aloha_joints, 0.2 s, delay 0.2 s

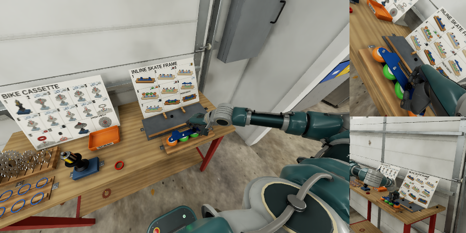R joints 66 89 -88 126 61 -38 23, 424 -276 48, 0 -1 -100, 91 42 0, 14, tips 17 27 106, 18 67 108, 7 44 71, -10 41 63, -22 40 57. Torso joints 706. Base. Head -23 48. Camera 124 -36 576, 62 -26 -74, -39 -92 0
[1.148, 1.545, -1.533, 2.193, 1.068, -0.660, 0.401, 0.14, 0.017, 0.027, 0.106, 0.018, 0.067, 0.108, 0.007, 0.044, 0.071, -0.010, 0.041, 0.063, -0.022, 0.040, 0.057, 0.706, 0.000, 0.000, 0.000, -0.396, 0.835]

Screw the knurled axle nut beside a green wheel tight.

[1.157, 1.488, -1.485, 1.994, 1.789, -0.736, -0.673, 0.15, 0.017, 0.026, 0.106, 0.018, 0.067, 0.108, 0.007, 0.044, 0.074, -0.010, 0.041, 0.066, -0.021, 0.040, 0.059, 0.706, 0.000, 0.000, 0.000, -0.394, 0.835]
